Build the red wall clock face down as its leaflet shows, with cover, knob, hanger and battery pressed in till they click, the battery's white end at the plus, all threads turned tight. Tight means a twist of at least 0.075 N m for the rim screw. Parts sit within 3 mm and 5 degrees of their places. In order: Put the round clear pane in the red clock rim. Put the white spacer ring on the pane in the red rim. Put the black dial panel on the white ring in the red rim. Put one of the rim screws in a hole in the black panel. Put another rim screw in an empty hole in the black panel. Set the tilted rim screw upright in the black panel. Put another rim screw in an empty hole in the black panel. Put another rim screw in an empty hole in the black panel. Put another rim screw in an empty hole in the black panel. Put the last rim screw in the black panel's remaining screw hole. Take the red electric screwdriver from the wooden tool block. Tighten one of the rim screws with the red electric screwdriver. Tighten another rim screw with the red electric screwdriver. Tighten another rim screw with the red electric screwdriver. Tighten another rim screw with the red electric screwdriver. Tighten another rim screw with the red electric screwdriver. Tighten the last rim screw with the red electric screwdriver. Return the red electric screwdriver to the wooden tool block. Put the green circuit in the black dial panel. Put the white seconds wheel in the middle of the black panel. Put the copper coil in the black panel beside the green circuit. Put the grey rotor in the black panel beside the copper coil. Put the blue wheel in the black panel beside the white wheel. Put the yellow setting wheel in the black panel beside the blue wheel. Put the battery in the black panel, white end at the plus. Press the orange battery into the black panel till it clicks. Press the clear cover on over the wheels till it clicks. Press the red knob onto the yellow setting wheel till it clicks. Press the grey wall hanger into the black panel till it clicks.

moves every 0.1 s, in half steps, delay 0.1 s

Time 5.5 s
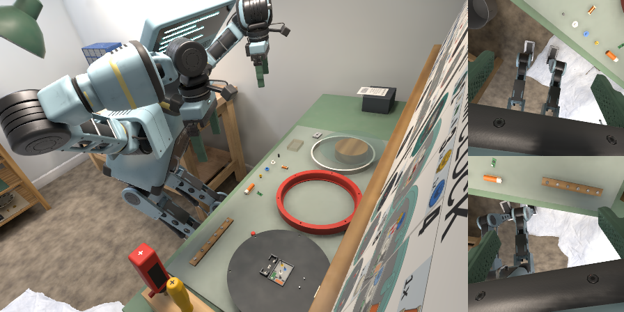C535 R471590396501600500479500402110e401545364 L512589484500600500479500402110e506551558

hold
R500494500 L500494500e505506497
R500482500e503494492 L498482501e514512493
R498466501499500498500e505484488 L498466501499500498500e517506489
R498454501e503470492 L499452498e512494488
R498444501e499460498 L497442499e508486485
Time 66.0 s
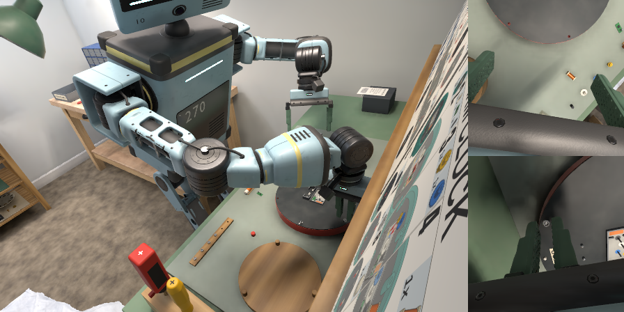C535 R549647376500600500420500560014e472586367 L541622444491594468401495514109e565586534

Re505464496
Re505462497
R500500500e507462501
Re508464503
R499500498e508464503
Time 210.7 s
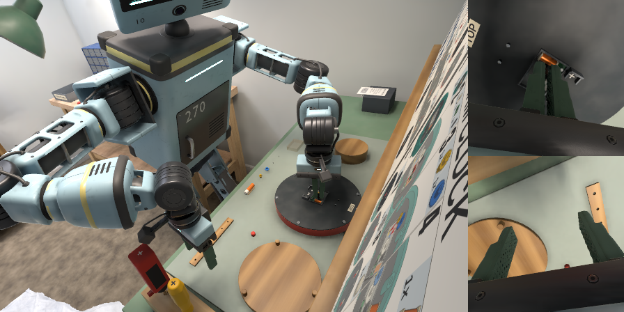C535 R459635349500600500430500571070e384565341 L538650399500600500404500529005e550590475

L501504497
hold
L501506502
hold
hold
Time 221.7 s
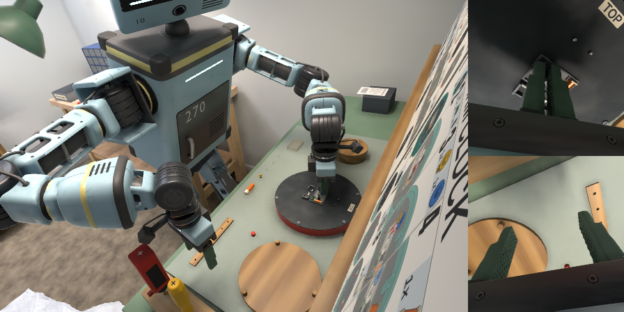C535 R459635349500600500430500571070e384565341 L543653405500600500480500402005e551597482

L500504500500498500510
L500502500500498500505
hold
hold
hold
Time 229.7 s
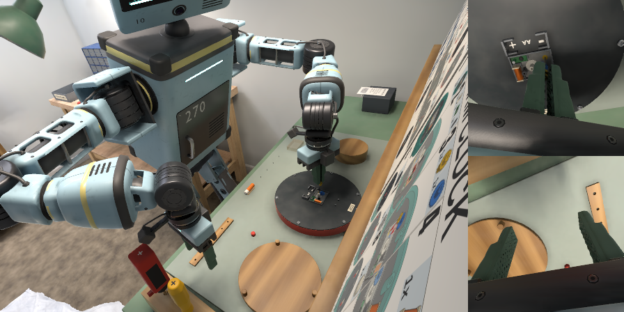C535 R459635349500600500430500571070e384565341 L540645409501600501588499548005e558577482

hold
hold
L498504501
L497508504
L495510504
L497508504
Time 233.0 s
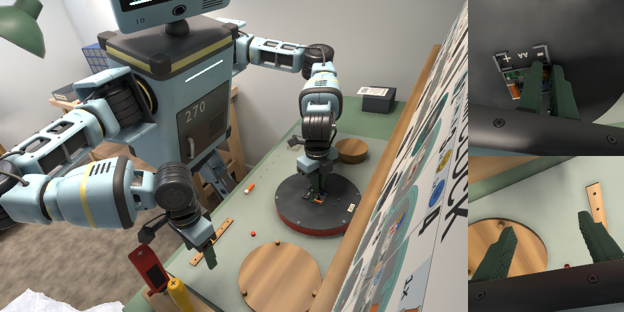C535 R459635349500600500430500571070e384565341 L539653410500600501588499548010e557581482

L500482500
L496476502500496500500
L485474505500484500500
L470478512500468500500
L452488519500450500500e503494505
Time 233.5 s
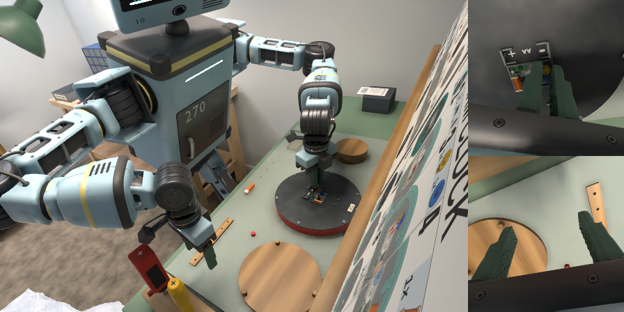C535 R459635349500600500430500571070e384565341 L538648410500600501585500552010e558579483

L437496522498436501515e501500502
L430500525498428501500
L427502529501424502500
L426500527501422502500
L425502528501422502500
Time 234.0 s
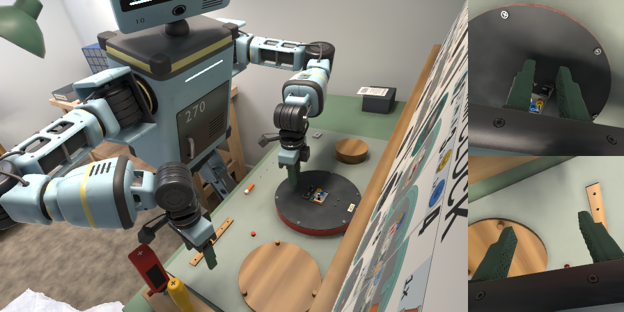C535 R459635349500600500430500571070e384565341 L522646416500600500542500591025e558580483

L426500527500422500500
L428500526500424500500e485516483
L429504528501424502500
L429508528501422502500
L431518527501422502500
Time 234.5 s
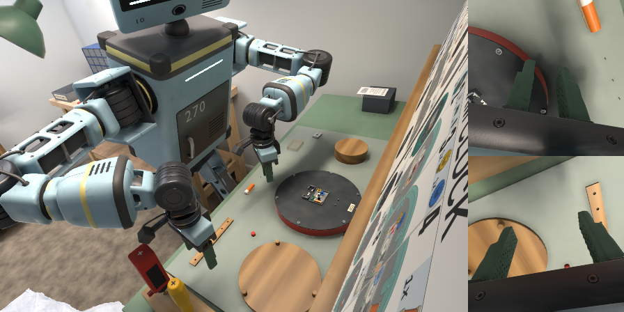C535 R459635348500600500430500571070e384565341 L502646423500600499472501596025e554585480

L438528524500426500500
L451536517500440500500
L464536513500454500500
L479528508500472500500
L493518504500488500500
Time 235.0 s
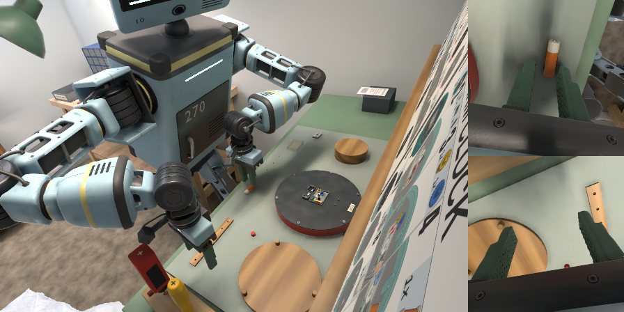C535 R459635349500600500430500571070e384565341 L487654429500600500423501563025e547597476

L498510501
hold
hold
hold
L500504500
L502510499501500502500
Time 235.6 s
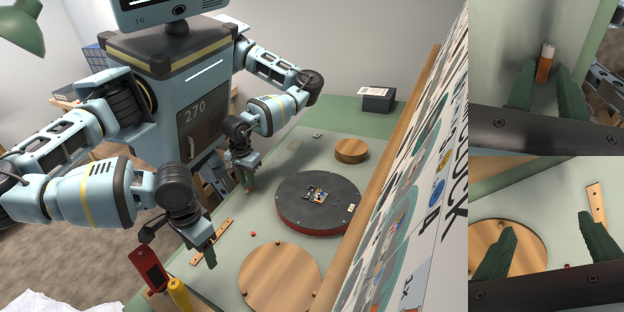C535 R459635349500600500430500571070e384565341 L486656429501600500419501559025e546599476

L502518499
L502522499
L500522500
L500516500
L500508500
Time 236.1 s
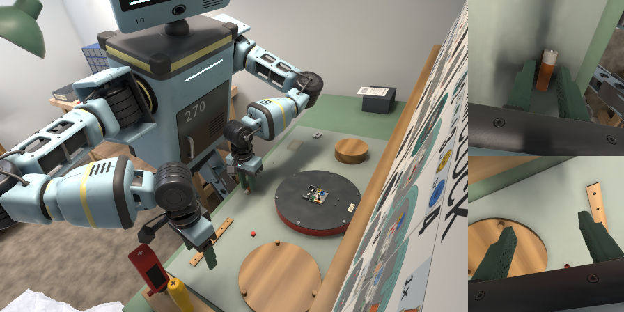C535 R459635349500600500430500571070e384565341 L486661429500600500419500559025e546601477

hold
hold
L500500500500500500496
hold
L500500500500500500496
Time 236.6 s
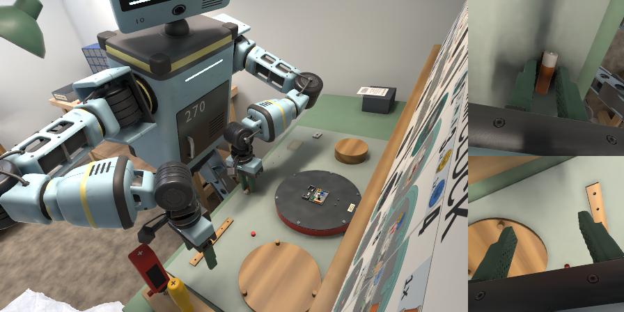C535 R459635349500600500430500571070e384565341 L486662429500600500419500559021e546602478

L500500500500500500496
L500500500500500500496
L500500500500500500496
L500500500500500500496
hold
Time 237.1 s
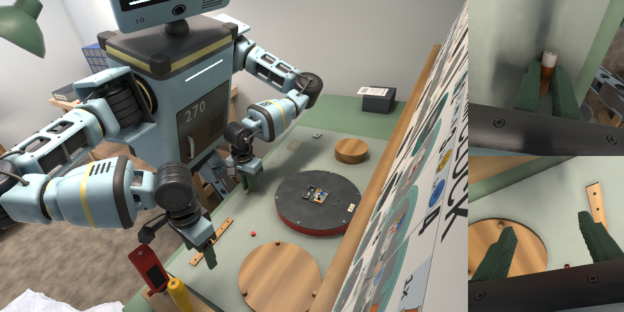C535 R459635349500600500430500571070e384565341 L486662429500600500419500559013e546602478

hold
L500500500500500500496
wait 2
L500496500
L500488500
L504474498
L507462496e510474493
L521450492
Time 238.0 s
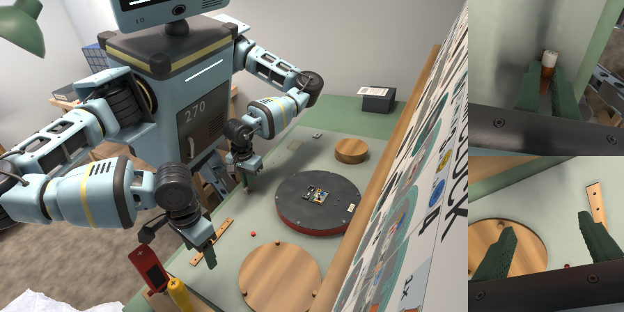C535 R459635349500600500430500571070e384565341 L487658429500600500419500559013e546601477

L535442485
L555448475
L571460468
L583476464
L588490461
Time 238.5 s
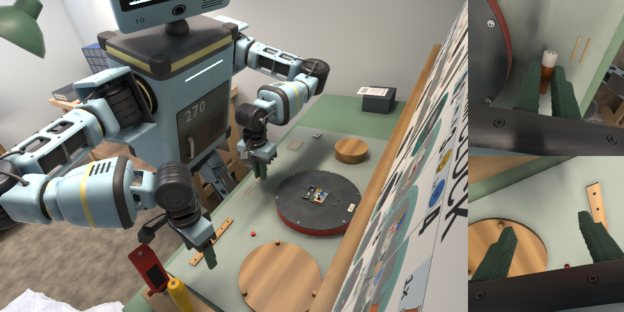C535 R459635349500600500430500571070e384565341 L500645423500600500419500559013e552591479

L589498459
L589500459
L588504461
L583508464499502498500e504486500
L566514470
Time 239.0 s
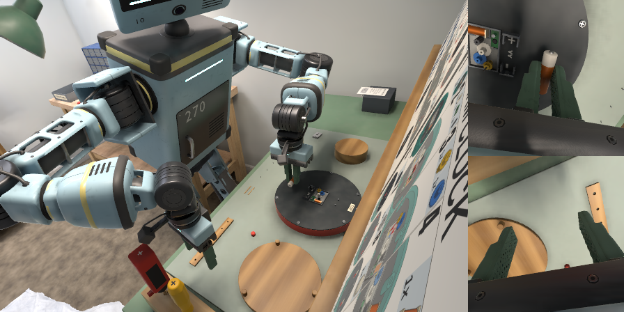C535 R459635349500600500430500571070e384565341 L524646413499600501419499559013e555587483

L545516478
L523516489
L507510496
L500506500
hold
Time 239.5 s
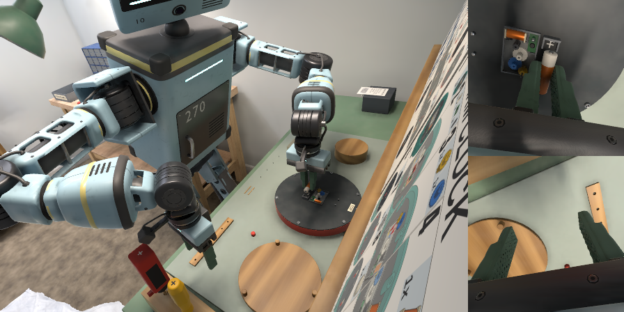C535 R459635349500600500430500571070e384565341 L533649409500600500420500560013e555587482

hold
hold
L500504500
L499510498500502500500
L499512498
L499508498
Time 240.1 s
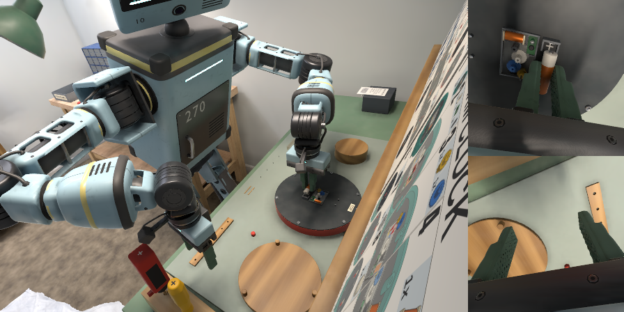C535 R459635349500600500430500571070e384565341 L532651409500600500420500561013e555588482

L499504498
L499502498
L499504498
L499504498
L499506498
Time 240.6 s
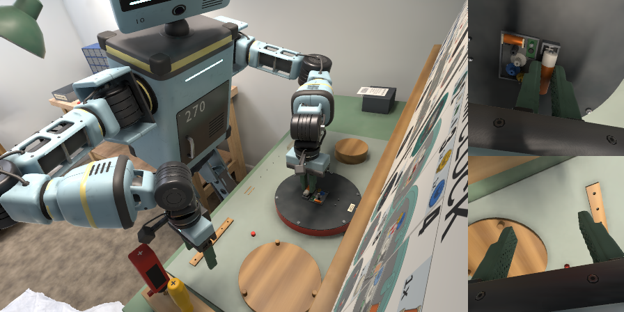C535 R459635349500600500430500571070e384565341 L532651408500600501420500561013e554588481

L500508500
hold
hold
hold
L500500500
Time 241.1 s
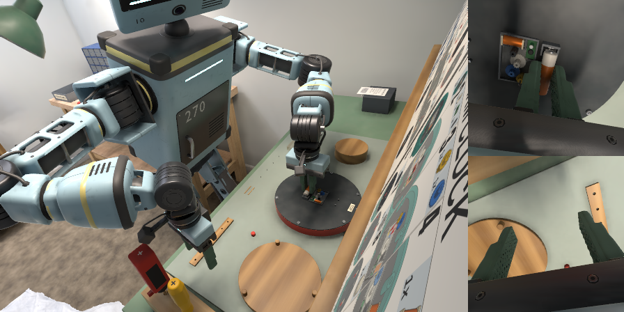C535 R459635349500600500430500571070e384565341 L532652408500600500421500561013e554589481

L500498500499500503500
L501496502494500505500
L502494504490500507500
hold
L500500500497500504500
L499502498
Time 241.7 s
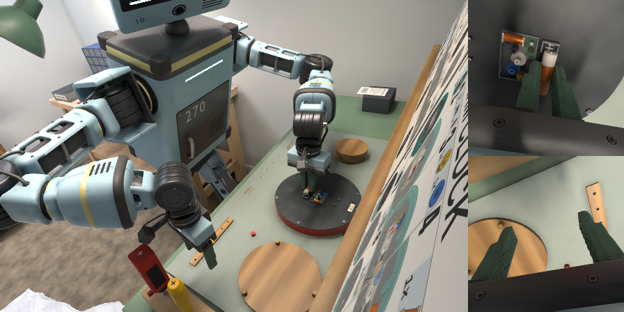C535 R459635349500600500430500571070e384565341 L533651409497600496420500561013e556589484

hold
hold
hold
L500502500
hold
hold
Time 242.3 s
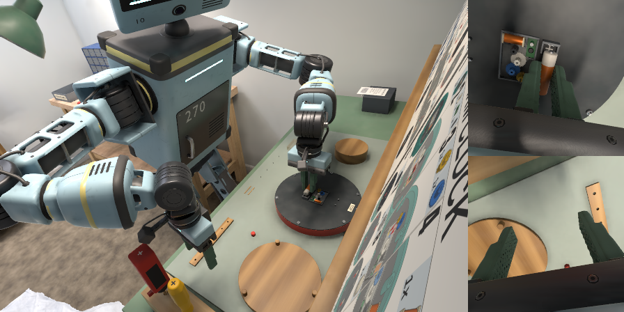C535 R459635349500600500430500571070e384565341 L532651409496600495421499561013e556590485

L501500502
L498500501
hold
hold
L502502499
L502504499
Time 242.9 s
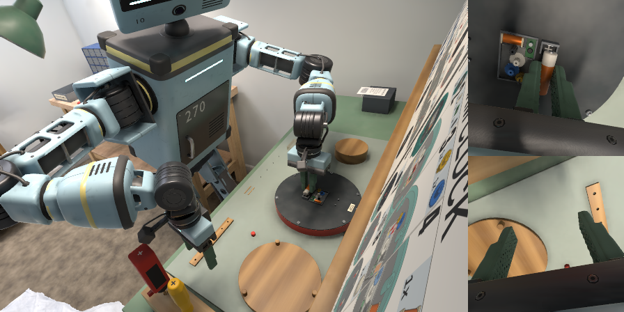C535 R459635349500600500430500571070e384565341 L532651409496600495421499561013e556590485

L502506499
L500506500
hold
hold
L500502500
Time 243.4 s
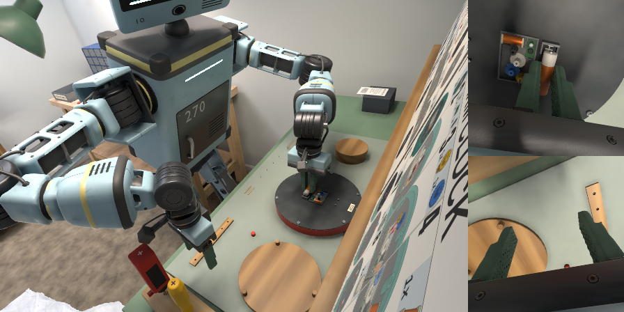C535 R459635349500600500430500571070e384565341 L532652409496600495421500561013e556590485

L500500500
L500496500
L501492502
L501488502
L501490502
L501492502
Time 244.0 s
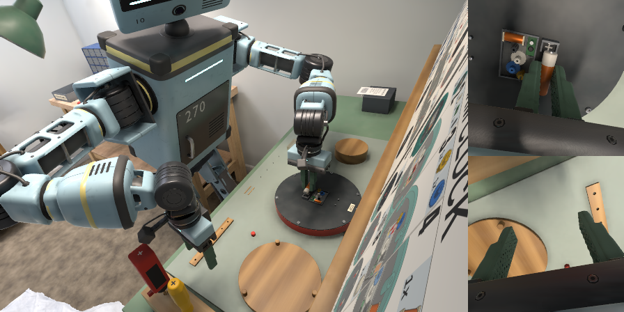C535 R459635349500600500430500571070e384565341 L532650409496600495421500561013e556589485

L501496502
L501498502
hold
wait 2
L502504499500502500500
L503508501
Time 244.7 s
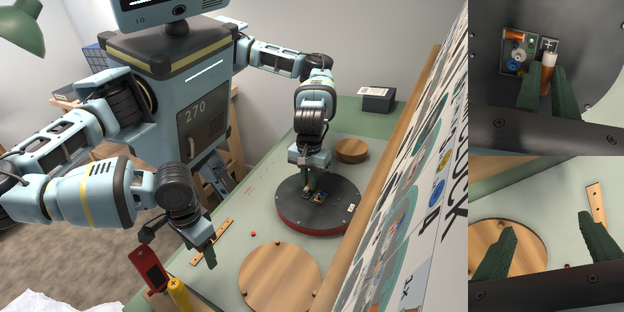C535 R459635349500600500430500571070e384565341 L533649409496600495421499561013e556589485

L500510500
L499508498
L498506496
L498504496
hold
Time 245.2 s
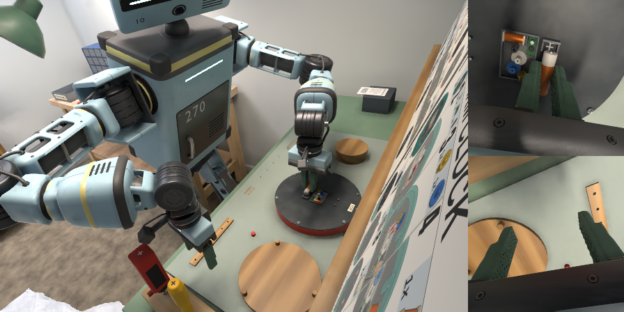C535 R459635349500600500430500571070e384565341 L533651409496600495421499561013e556590485

L499502498
L500504500
L501504502
L501502502
hold
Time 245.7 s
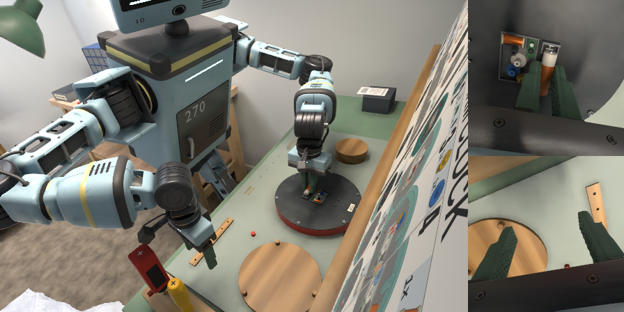C535 R459635349500600500430500571070e384565341 L533652409496600495421500562013e556590485

R500500500
hold
L500504500
L500506500
L500510500
L500516500500500500500
L501520502
L501520502
L501518502
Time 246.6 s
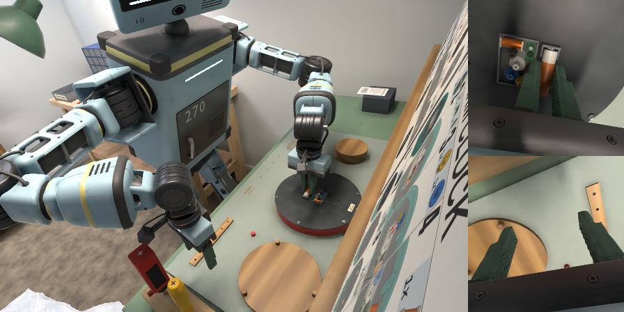C535 R459635349500600500430500571070e384565341 L532653408496600495421500562013e555591485

hold
L501518502
hold
hold
hold
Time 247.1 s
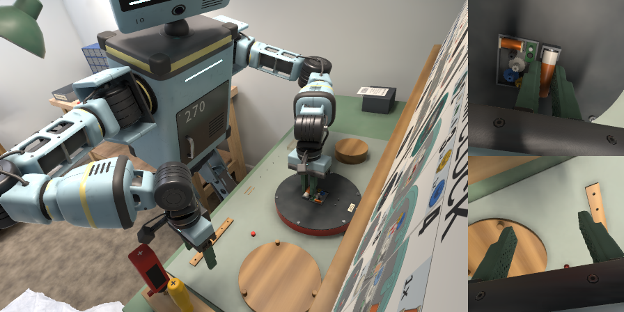C535 R459635349500600500430500571070e384565341 L532654408496600495421500562013e555591485

L501512502
L501508502
L501504502
L501500502
hold
L501498502
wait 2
L500498500500500500510
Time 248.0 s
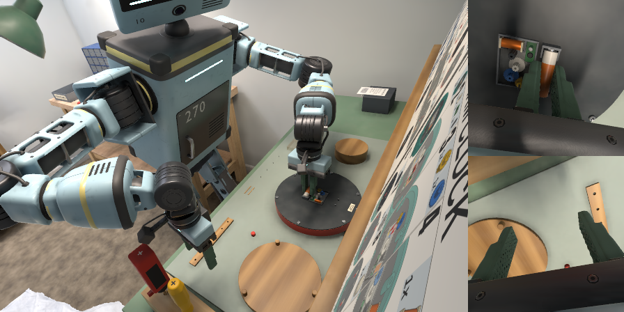C535 R459635348500600500430500571070e384565341 L532654408496600495421500562013e555591485

L500498500500500500506
hold
hold
L500500500
L500496500e504490498
L500488500
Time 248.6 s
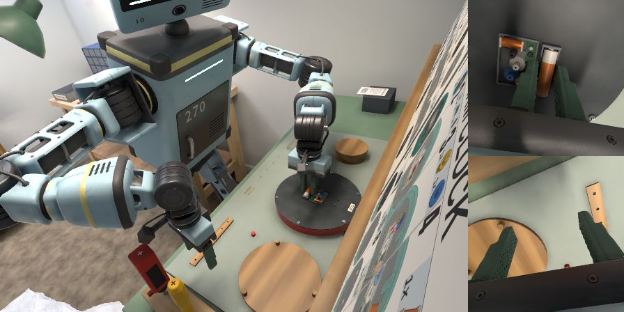C535 R459635348500600500430500571070e384565341 L532654409496600495421500562019e555591485

L500480500
L501476502502506499500
L500474500502518499500
L498480501502534499500
L498490501501550497500
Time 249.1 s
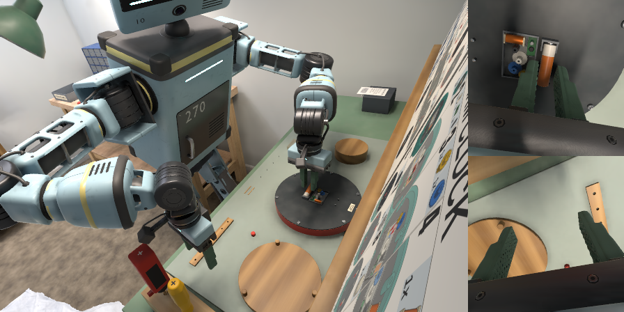C535 R459635349500600500430500571070e384565341 L533648409496600496427500569019e557587484

L498496501501562497500
L498500501501570497500
L501502502501572497496
L501502502501572497500e499486494
L500502500500572496500
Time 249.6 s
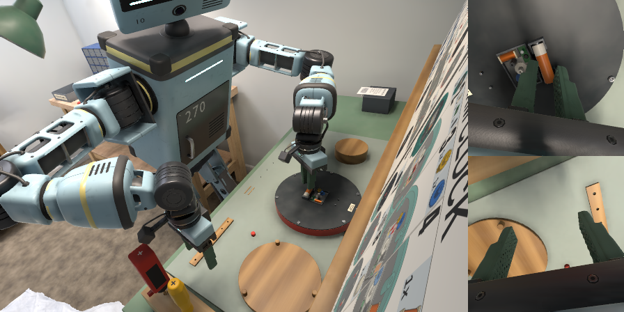C535 R459635348500600500430500571070e384565341 L532647409497600499473500596019e556585483

L500502500498572496496
L498504501499570498500
L500502500499570498497
L500502500498562496500
L500502500498548496497
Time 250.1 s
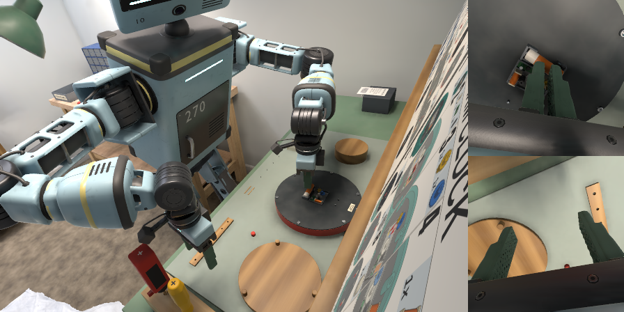C535 R459635349500600500430500571070e384565341 L532648409499600500538500592006e556583482

L500504500499532498500e501492497
L500506500500516500500
L500504500500506500500
L498504501
hold
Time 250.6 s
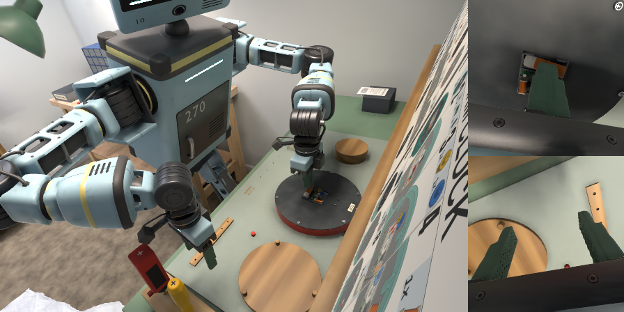C535 R459635348500600500430500571070e384565341 L532649409500600499561500579000e556582481

L500502500
L500502500
hold
hold
hold
L500504500
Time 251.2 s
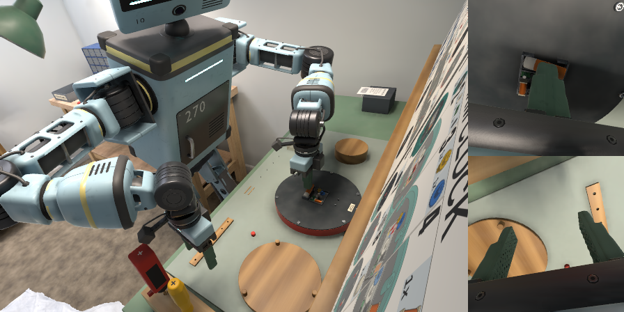C535 R459635349500600500430500571070e384565341 L532649409500600499561500579000e556582481

L499508498
L499512498
L499514498
L500520500
L500524500
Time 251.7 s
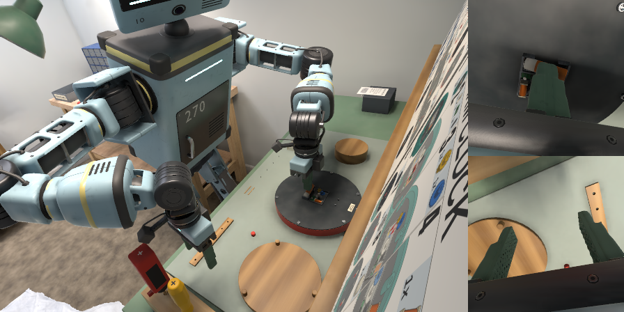C535 R459634349500600500430500571070e384565341 L532650409501600499561500579000e556583481

L500530500
L500532500
L498520496
hold
hold
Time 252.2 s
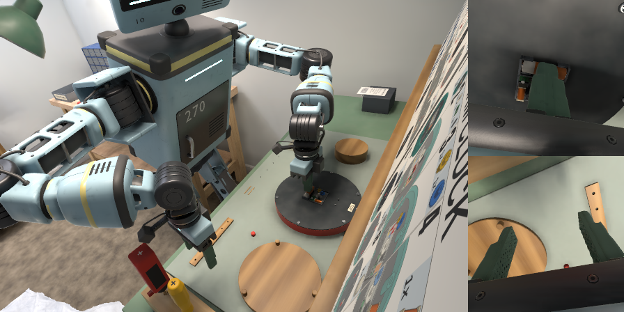C535 R459635349500600500430500571070e384565341 L532652409501600500561500579000e555584481

hold
L498514496
L497506499
L499490507501500502500
L500476522502500504500
L502470550502500504500
L502478577503500505500
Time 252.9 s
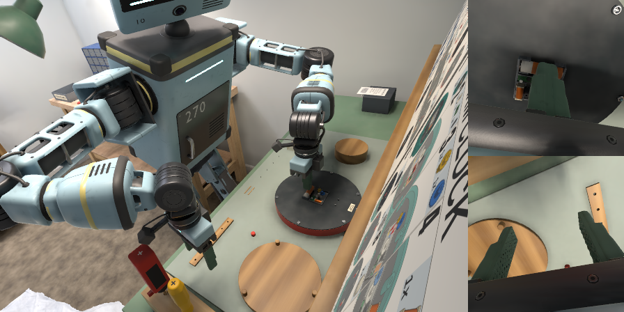C535 R459635348500600500430500571070e383565341 L532650411500600501561500579000e557583483

L505488598504498509500
L508496607507498510540e532492589
L505500611509498509540
L503500612508500507540
L504502614506500508540
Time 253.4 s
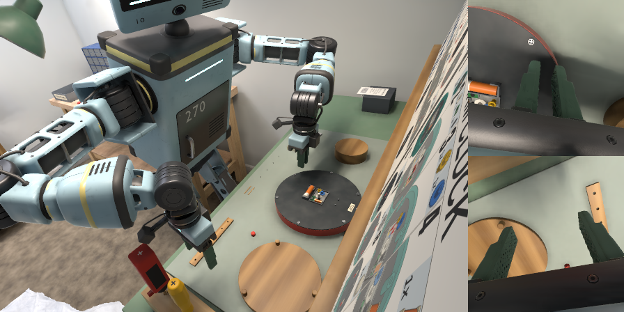C535 R459634349500600500430500571070e384565341 L533646436493600505560500580022e565580504

L506502613507498510538
L505502611509498509500
L505504611509500509500
L505514606507500510500e490490598
L505526598506498508500
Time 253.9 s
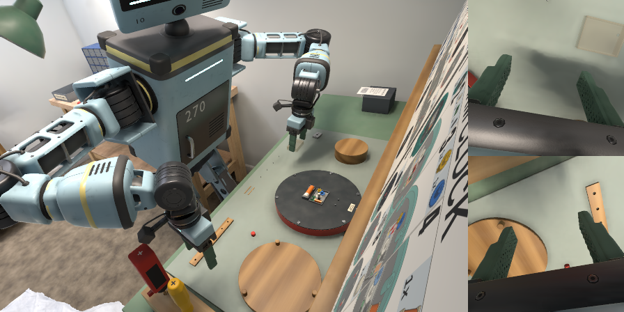C535 R459635348500600500430500571070e384565341 L534646467486598511560500580074e567580533

L503534579505498506500
L503538556504500505500
L502534532
L502522513503500501500
hold
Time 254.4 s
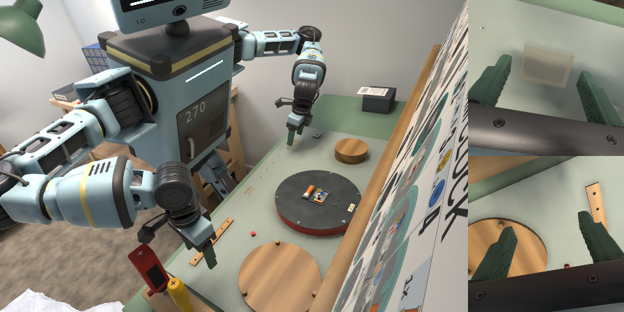C535 R459635349500600500430500571070e383566341 L535655485480597514559500581074e563581550

L500502500
hold
hold
L498506501
L497512499
L497518499
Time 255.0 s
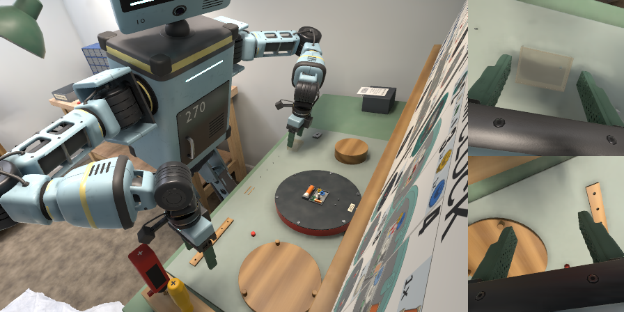C535 R459635349500600500430500571070e384566341 L535657486480597515559500581074e563581550

L498522501
L500520500
L500514500
L500508500
hold
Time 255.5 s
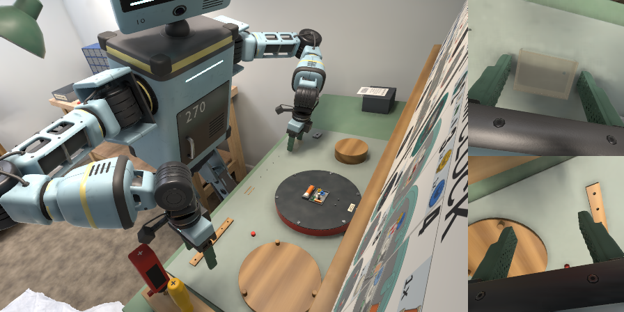C535 R459635349500600500430500571070e384566341 L534661486480597515559500581074e563584549

hold
L500500500500500500460
L500500500500500500460
L500500500500500500460
L500500500500500500490
L500500500500500500490
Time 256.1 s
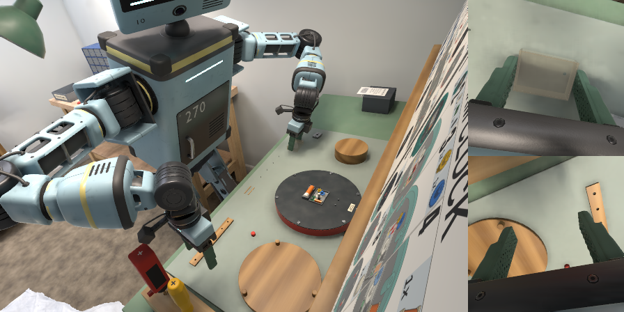C535 R459635349500600500430500571070e384566341 L534661486480597515559500581061e563584549

L500500500500500500490
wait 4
L500494500
L500484500
L500468496
L500454487
L502444468
L502442445
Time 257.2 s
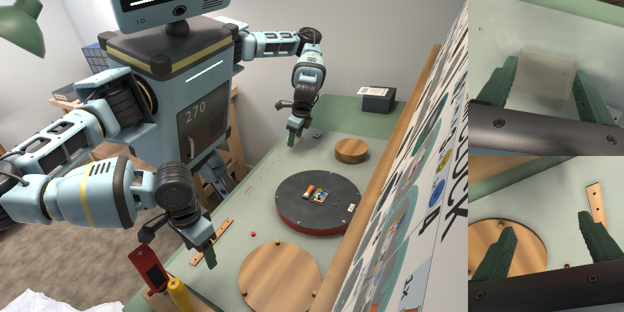C535 R459635349500600500430500571070e384566341 L535655485480597515559500581061e563581549

L502454423e521484425
L503470405e519490406
L504484395e512498396
L505494393
L503500392
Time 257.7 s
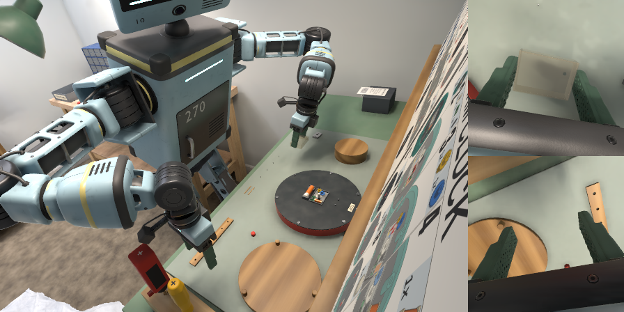C535 R459635348500600500430500571070e384565341 L536644463480597515559500581061e568578528

L502500390
L505500391
L506500390
L505500391497502499500e471498400
L505502391e463496402
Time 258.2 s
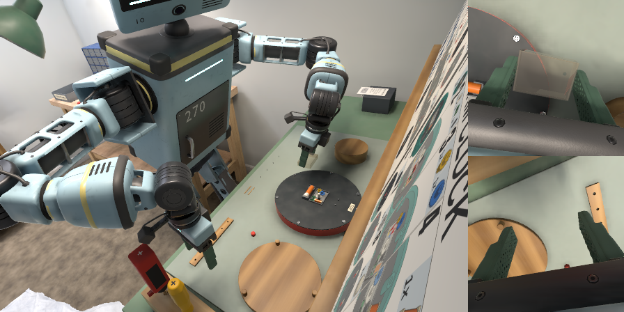C535 R459635349500600500430500571070e384565341 L537644431479597516559500581061e562580494

L506506395e455500404
L505510402
L504520422
L503524447
L505522473
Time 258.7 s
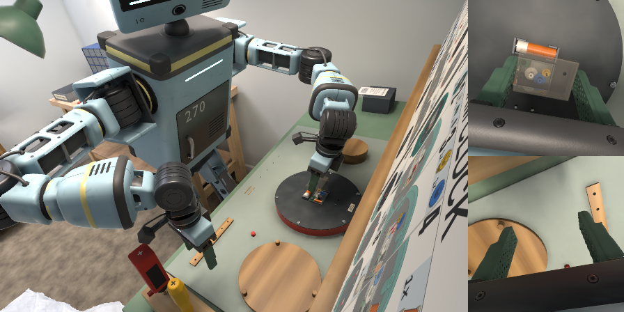C535 R459635348500600500430500571070e384565341 L538647407479597515560500580061e552581475

L503516492
L502510499
hold
hold
hold
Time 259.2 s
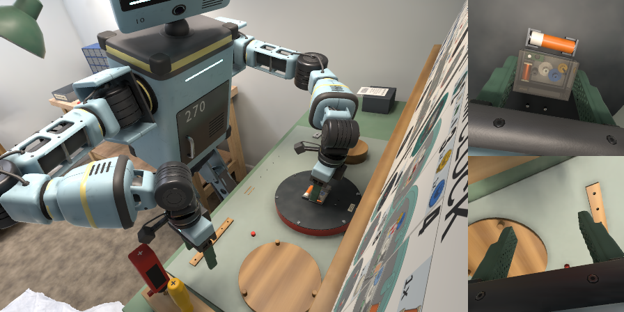C535 R459635349500600500430500571070e384565341 L538650404480597515560500580061e549583471

L501500502504500500500
L500502500510502502500
L497502499512502503500
L497502499512502501500
L500504500
